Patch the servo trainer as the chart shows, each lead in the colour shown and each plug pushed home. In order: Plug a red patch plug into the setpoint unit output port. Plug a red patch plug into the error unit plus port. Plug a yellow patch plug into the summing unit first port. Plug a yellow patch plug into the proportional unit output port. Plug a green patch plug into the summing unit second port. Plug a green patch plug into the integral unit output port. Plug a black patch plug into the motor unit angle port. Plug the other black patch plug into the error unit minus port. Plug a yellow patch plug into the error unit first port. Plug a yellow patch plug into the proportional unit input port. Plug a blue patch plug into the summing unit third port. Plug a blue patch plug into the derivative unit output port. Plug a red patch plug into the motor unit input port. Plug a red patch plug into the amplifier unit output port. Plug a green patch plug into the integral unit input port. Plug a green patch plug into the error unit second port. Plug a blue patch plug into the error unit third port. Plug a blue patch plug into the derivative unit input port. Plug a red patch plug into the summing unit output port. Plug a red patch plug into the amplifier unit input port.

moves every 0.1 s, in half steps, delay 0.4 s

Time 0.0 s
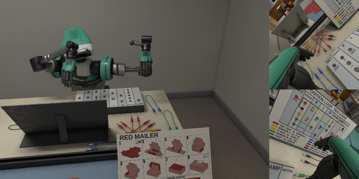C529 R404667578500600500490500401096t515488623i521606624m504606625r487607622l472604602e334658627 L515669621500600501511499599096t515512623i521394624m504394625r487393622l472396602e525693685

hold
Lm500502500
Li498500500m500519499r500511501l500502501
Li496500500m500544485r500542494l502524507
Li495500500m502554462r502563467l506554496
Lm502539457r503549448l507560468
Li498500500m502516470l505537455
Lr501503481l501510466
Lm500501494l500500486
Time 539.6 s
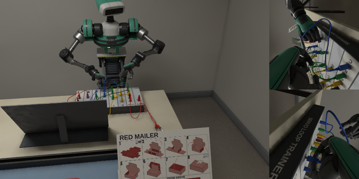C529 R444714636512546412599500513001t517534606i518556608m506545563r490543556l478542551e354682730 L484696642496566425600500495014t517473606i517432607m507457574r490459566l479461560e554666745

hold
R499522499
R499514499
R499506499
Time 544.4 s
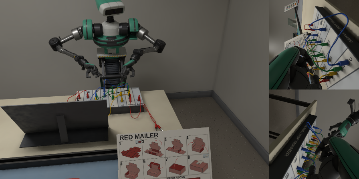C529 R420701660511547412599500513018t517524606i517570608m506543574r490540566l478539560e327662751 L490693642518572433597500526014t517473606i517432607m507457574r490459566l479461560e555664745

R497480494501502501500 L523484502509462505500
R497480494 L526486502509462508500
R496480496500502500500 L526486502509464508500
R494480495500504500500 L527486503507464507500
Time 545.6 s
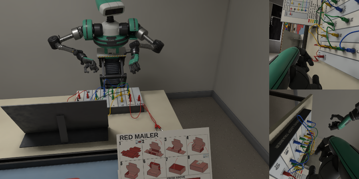C529 R417689657507549413600500508018t517524606i517570608m506543574r490540566l478539560e326657749 L506684645543587476547501588014t517473606i517432607m507457574r490459566l479461560e550663740

R494482492503504500500 L535490503500464511500
R494482492501504499500 L535490503500464511500
R494482492501506499500 L535490503502462510500
R493482490 L535490503502462510500
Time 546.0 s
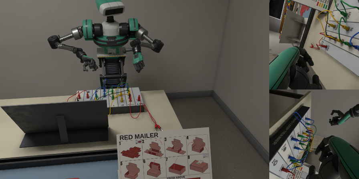C529 R416685655504550413600500505018t517524606i517570608m506543574r490540566l478539560e326657749 L513681647541591491521500598014t517473606i517432607m507457574r490459566l479461560e549661738

R493482490501504501500 L538490503499464510500
R493484490501504501500 L540490505496464510500
R493484490503506500500 L541490506496462510500
R493484490503506500500 L541492506499464510500
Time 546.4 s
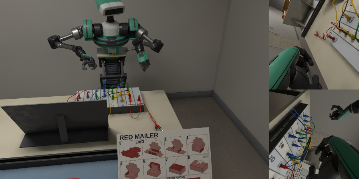C529 R414681653501551414600500501018t517524606i517570608m506543574r490540566l478539560e326656748 L521679648534594502494500600014t517473606i517432607m507457574r490459566l479461560e549661737

R493484490 L541492503496464510500
R491484489503504500500 L544492503495464509500e506492503
R491484489503506500500 L544494506495462509500e507488501
R491484489 L544492506495462509500e504494501
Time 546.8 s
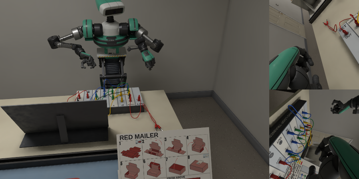C529 R412677651498553415600500497018t517524606i517570608m506543574r490540566l478539560e327656746 L530677649523597509463500593014t517473606i517432607m507457574r490459566l479461560e549660737

R491486489500504500500 L544494506495464509500
R490486488501506499500 L545494504493464507500
R490488488503506500500 L547496503492464506500
R490488488503506500500 L548496504492462506500
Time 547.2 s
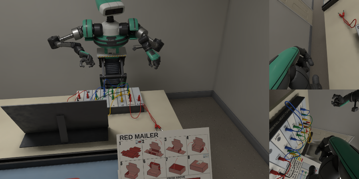C529 R411675649495554416600500494018t517524606i517570608m506543574r490540566l478539560e328656745 L538676650515598510442500582014t517473606i517432607m507457574r490459566l479461560e550659737

R488488486 L550496506492462506500
R488488486500504500500 L548494504490464505500
R490490488503506500500 L550496506490464505500
R491490486503506500500 L550496506490464505500
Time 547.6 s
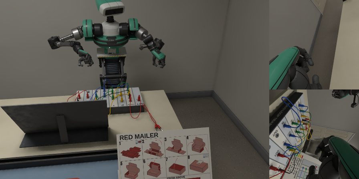C529 R409672646492555417600500491018t517524606i517570608m506543574r490540566l478539560e328656744 L547675651507600508423500563014t517473606i517432607m507457574r490459566l479461560e550659738

R490490485503504500500 L553496506489462503500
R488492486501504501500 L553496506490462502500
R488492486500506500500 L553498506490464502500
R488492486501506499500 L554498504490464502500
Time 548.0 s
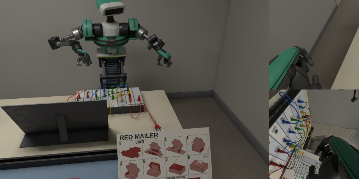C529 R406669643489556418599500486018t517524606i517570608m506543574r490540566l478539560e330657741 L559674652500600501407500537014t517473606i517432607m507457574r490459566l479461560e551658738

R488492486 L553498506489466500500
R493496490 L533498503493478499500
R497498497500502500500
hold
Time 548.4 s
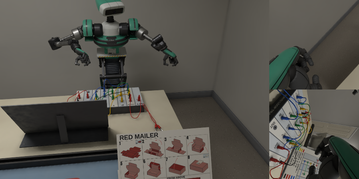C529 R404668640486557419599500483018t517524606i517570608m506543574r490540566l478539560e330657740 L568674652499600494401500514014t517473606i517432607m507457574r490459566l479461560e551658738

R500498500500500500500
L500500500
hold
hold
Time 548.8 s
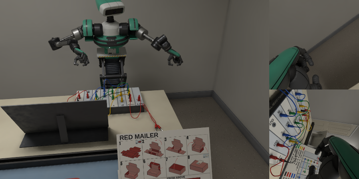C529 R402667638485558420598500481018t517524606i517570608m506543574r490540566l478539560e331657739 L576674653500599489400500497014t517473606i517432607m507457574r490459566l479461560e551657737

hold
R494498495500502500500 L523498502496484499500e503490500
R491496489503504500500 L544498506492470500500
R491494489 L547500506492470500500
R494496492500502500500 L533500503494478500500
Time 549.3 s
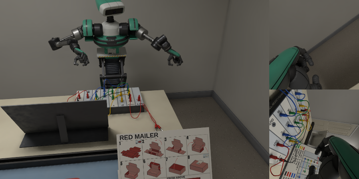C529 R402667638485558420598500481018t517524606i517570608m506543574r490540566l478539560e331657739 L576674653501599489400500497014t517473606i517432607m507457574r490459566l479461560e551657737

R496498496500502500500 L517498502496488499500
hold
L500500500
hold
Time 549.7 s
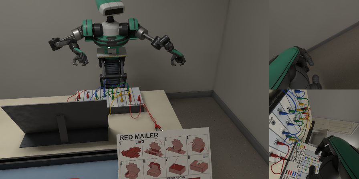C529 R401667636484559421598500480018t517524606i517570608m506543574r490540566l478539560e332658738 L583673653503599485402500482014t517473606i517432607m507457574r490459566l479461560e551655737

hold
B502500499
B507499496
R500500497 B512498493
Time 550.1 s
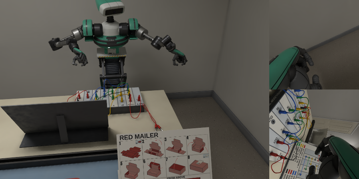C529 R400666636483559421598500479018t517524606i517570608m506543574r490540566l478539560e332658738 L585673654504598483403500476014t517473606i517432607m507457574r490459566l479461560e551654736

B517497490
B521497488
B526496485
B529496483
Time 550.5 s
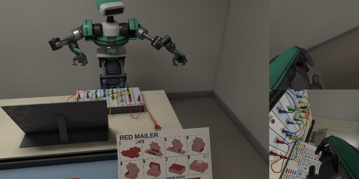C529 R399666635482559421598500478018t517524606i517570608m506543574r490540566l478539560e331658736 L584673651504598483403500477014t517473606i517432607m507457574r490459566l479461560e550654732

B533495481
B536494480
B538494478
B539494477
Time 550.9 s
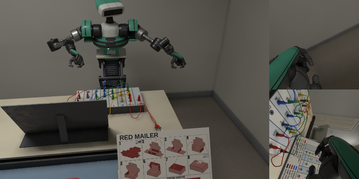C529 R393666627479559422597500474018t517524606i517570608m506543574r490540566l478539560e329658730 L578673636503598483402500481014t517473606i517432607m507457574r490459566l479461560e547654717

B540493477
B541493477
B541494477
B539494477
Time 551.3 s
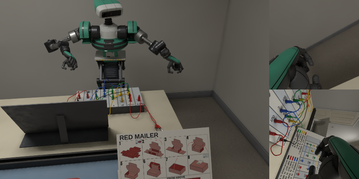C529 R382667614474559424595500468018t517524606i517570608m506543574r490540566l478539560e325658722 L567673612502598483401500487014t517473606i517432607m507457574r490459566l479461560e542654695

B537494479
B535494480
B533495481
B529495483
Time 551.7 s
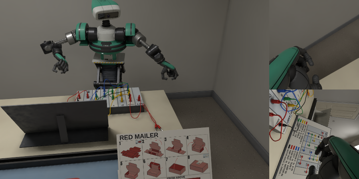C529 R370666602469559425592500462018t517524606i517570608m506543574r490540566l478539560e319658713 L554673587501598483400500494014t517473606i517432607m507457574r490459566l479461560e534654672

B525496486
B521497488
B516498491
B511498494
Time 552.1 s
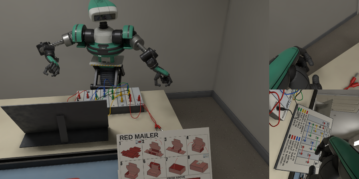C529 R358667592465559427590500457018t517524606i517570608m506543574r490540566l478539560e315658706 L541673566500598483400500500014t517473606i517432607m507457574r490459566l479461560e527654653

B506499497
hold
hold
hold
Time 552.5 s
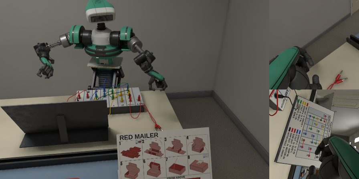C529 R352667586463559429589500454018t517524606i517570608m506543574r490540566l478539560e313658703 L535674555500598483400500503014t517473606i517432607m507457574r490459566l479461560e523654644

hold
hold
L499510499497500500500t500503500i500497500
L499522499494500500500t499509501i499492500
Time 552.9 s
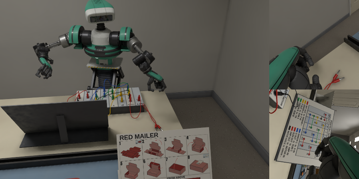C529 R351666586462559429589500453018t517524606i517570608m506543574r490540566l478539560e312658702 L533673554500598482400500503014t517473606i517432607m507457574r490459566l479461560e523654643

L500538497492502500500t498511504i498487505
L500548497490502502500t497515512i498484513
L498552496489502500500t499513515i499487515
L498552496489502500500i500493509
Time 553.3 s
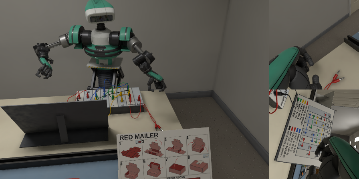C529 R351666586462559429589500453018t517524606i517570608m506543574r490540566l478539560e312658702 L533674554500598482400500503015t517474606i517432607m507457574r490459566l479461560e523655643

L498552496489502500500
L498552496487500502500
L500554497487500502500t500501500
L499554499489502500500
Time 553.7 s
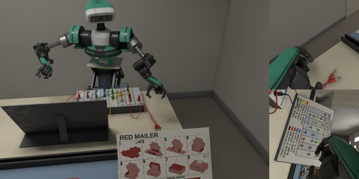C529 R351666586463559429589500454018t517524606i517570608m506543574r490540566l478539560e312658702 L533684553499597475400500505041t515491618i515413621m507457574r490459566l479461560e525661646

L500554500489502500500
L500552500487502502500e513520521
L500554500487502502500
L499554499489502500500
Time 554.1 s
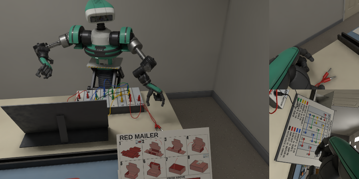C529 R351666586463559429589500453018t517524606i517570608m506543574r490540566l478539560e312658702 L532695551498594467400500505045t515494623i515411624m506457574r490459566l479461560e527668650

L499554499489502500500
L500552500489502500500
L500542500489500500500
L500530500493500502500
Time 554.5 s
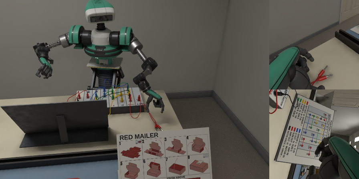C529 R351666586462559429589500453018t517524606i517570608m506543574r490540566l478539560e312658702 L532708551497591458400500507046t515495623i515411624m506457574r490459566l479461560e529674656

L500514500496500502500
hold
hold
hold
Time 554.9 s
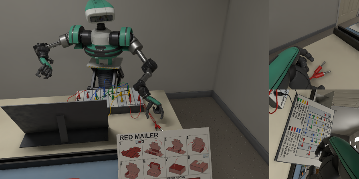C529 R351666586462559429589500453018t517524606i517570608m506543574r490540566l478539560e312658702 L532717550496587452400500508046t515495623i515411624m506457574r490459566l479461560e529677659

L493508499504502504500
L486516498510502510500
L477524495516502515500
L476526494516502518500
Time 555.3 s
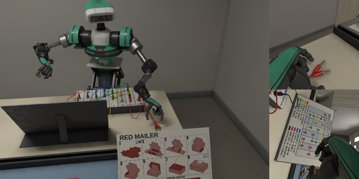C529 R351666586462559429589500453018t517524606i517570608m506543574r490540566l478539560e312658702 L532719550496587450400500508046t515495623i515411624m506457574r490459566l479461560e529678659

L482526496510502512500
L493522499506502505500
L506514500
L513508498
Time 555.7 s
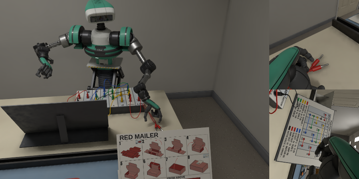C529 R351666586462559429589500453018t517524606i517570608m506543574r490540566l478539560e312658702 L528723550488590457401491509046t515495623i515411624m506457574r490459566l479461560e527678657

L520506499
L523504499
L524504498
L524504498
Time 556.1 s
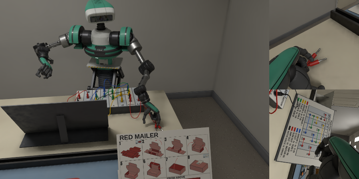C529 R351666586462559429589500453018t517524606i517570608m506543574r490540566l478539560e312658702 L527727549484591461401486510046t515495623i515411624m506457574r490459566l479461560e524678655

L524502498
L521502498
L518498498
L513492498
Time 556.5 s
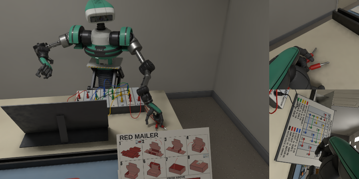C529 R351666586462559429589500453018t517524606i517570608m506543574r490540566l478539560e312658702 L533729549484591461401486510046t515495623i515412624m506457574r490459566l479461560e525677655

L506482500e511490500
L499474501
L497474500
L497480500
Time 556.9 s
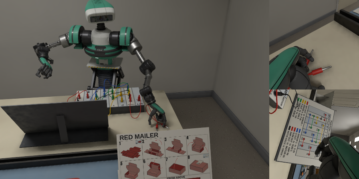C529 R351666586462559429589500453018t517524606i517570608m506543574r490540566l478539560e312658702 L536728548484591461401486510046t515495623i515411624m506457574r490459566l479461560e525677655

hold
L500496500
hold
hold
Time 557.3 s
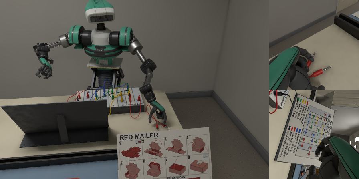C529 R351666586462559429589500453018t517524606i517570608m506543574r490540566l478539560e312658702 L536724548484591461401487510046t515495623i515411624m506457574r490459566l479461560e527675655

hold
hold
hold
L499500501i500501497
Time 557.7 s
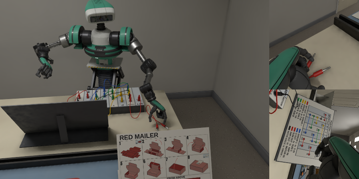C529 R351666586462559429589500453018t517524606i517570608m506543574r490540566l478539560e312658702 L536723548484591461401486510046t515495623i515411624m506457574r490459566l479461560e527675655

L499500501499500499500t500496494i500507489
L499498501497500494500t501489486i501511485
L499498501498500493500t501489485i501511488
L497500503498500493500t501489490i501510495
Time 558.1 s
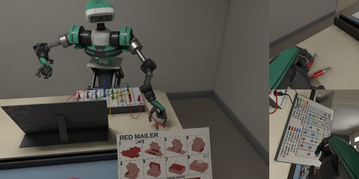C529 R351666586462559429589500453018t517524606i517570608m506543574r490540566l478539560e312658702 L536723548484591461401486510046t515495623i515412623m506457574r490459566l479461560e527675655

L496500502498500493500t501490496i501509499
L496500502498500493500t501495499i501505500
L496500502498500493500t500498500i500503500
L497500503497500492500i500501500
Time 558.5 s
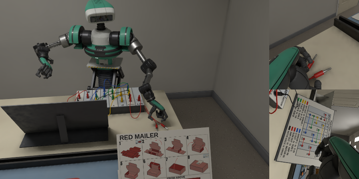C529 R351666586462559429589500453018t517524606i517570608m506543574r490540566l478539560e312658702 L536723549487591460401490510028t516484608i516425608m506457574r490459566l479461560e527675656

L497500503497500492500t500499500
L493500504497500494500t500500499i500502499
L490502507497500497500t500496498i501505498m500500498r500500499l500500498
L490502507494500497500t500499500i500501500m499500500r500501500l500500499
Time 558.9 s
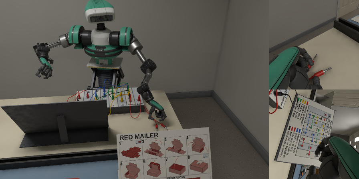C529 R351666586462559429589500453018t517524606i517570608m506543574r490540566l478539560e312658702 L535723549492591459401496510018t517477607i517432608m507457574r490459566l479461560e527676656

L487502507493500499500t500496499i500502499m500500499r500500499
L489502506493500502500t500499501i499497501m500500501r500500501l500500501
L493502504493498502500
L494502503494500500500
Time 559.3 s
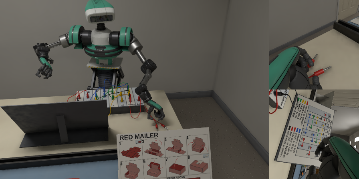C529 R351666586462559429589500453018t517524606i517570608m506543574r490540566l478539560e312658702 L534723550495590456401500510014t517475605i518435607m506457573r490459565l479461559e527677657

L496502502494500500500
L500500500
hold
hold
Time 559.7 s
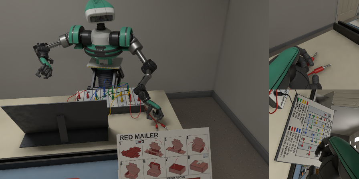C529 R351666586462559429589500453018t517524606i517570608m506543574r490540566l478539560e312658702 L532724551495587452400500509014t517473606i517433608m506457574r490460566l479461560e529679659

hold
L501500499500496500500
L501500499500492500500
L501498499500490500500
L503498497500490500500
L501500499
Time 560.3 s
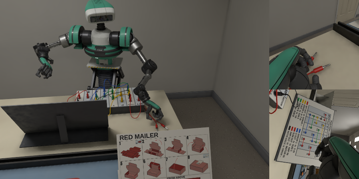C529 R351666586462559429589500453018t517524606i517570608m506543574r490540566l478539560e312658702 L532724551495586450400500509014t517473606i517432608m506457574r490460566l479461560e529679660

hold
hold
hold
L504508496500500503500
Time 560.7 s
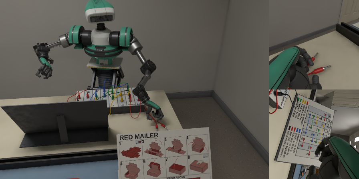C529 R351666586462559429589500453018t517524606i517570608m506543574r490540566l478539560e312658702 L532724550499586450400500503014t517473606i517432608m506457574r490460566l479461560e527679658

L507518493500500506500
L510528487500500508500
L512532487502500510500
L508528491
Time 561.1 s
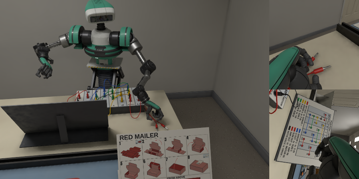C529 R351666586462559429589500453018t517524606i517570608m506543574r490540566l478539560e312658702 L532724550499586450400500503014t517473606i517432608m506457574r490460566l479461560e527679658

L503520497500500503500
L500518500
L500516500
L500514500
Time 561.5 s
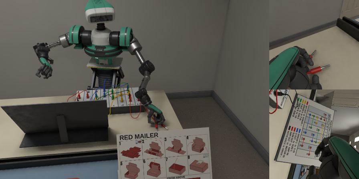C529 R351666586462559429589500453018t517524606i517570608m506543574r490540566l478539560e312658702 L534730548493587451400494502014t517473606i517432608m506457574r490460566l479461560e524679657

L501514501
Lm500499501
hold
hold
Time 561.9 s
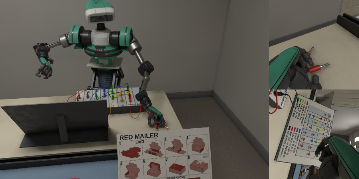C529 R351666586462559429589500453018t517524606i517570608m506543574r490540566l478539560e312658702 L534733547493586450400493503014t517473606i517432608m506457574r490460566l479461560e523680656

hold
Lm500499501
hold
Lt501495500i501505500
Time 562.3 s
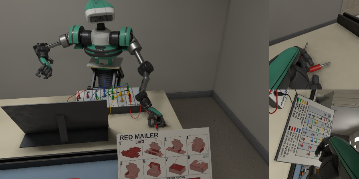C529 R351666586463559429589500453018t517524606i517570608m506543574r490540566l478539560e312658702 L534734547493587451400494503014t517473606i517432608m506457574r490460566l479461560e522680656

hold
Li501505500
Li500505500
Lt500499500i500505500
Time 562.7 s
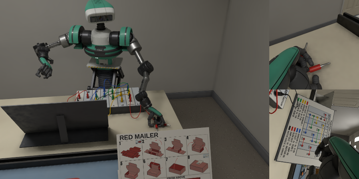C529 R351666586463559429589500453018t517524606i517570608m506543574r490540566l478539560e312658702 L534734547493587451400494503014t517473606i517432608m506456574r490460566l479461560e522680656

Lt500498500i501505500
Lt500497500i501505500
Lt500499500i500501500
Lt500494496i501507496m500500499r500500499l500500499
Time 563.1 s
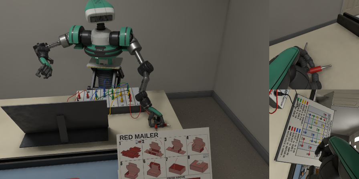C529 R351666586463559429589500453018t517524606i517570608m506543574r490540566l478539560e312658702 L534734547493587451400494503005t518468607i518440608m506456574r490460566l479461560e522680656

Lt501487493i502513492m500500497r500500497l501500497
Lt502482490i504517489m500500497
Lm500500497r500500497l501499497
Lt502482489i500517489m500500497r500500497l501500497
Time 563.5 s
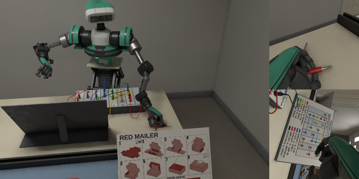C529 R351666586463559429589500453018t517524606i517570608m506543574r490540566l478539560e312658702 L534734547493587451400494502003t518467607i519442608m506456574r490460566l479461560e522680656

Lm500500497r500500497l500500498
Lt502482490m500500497r500500497l500500498
hold
Lm500500497r500499497l500499498
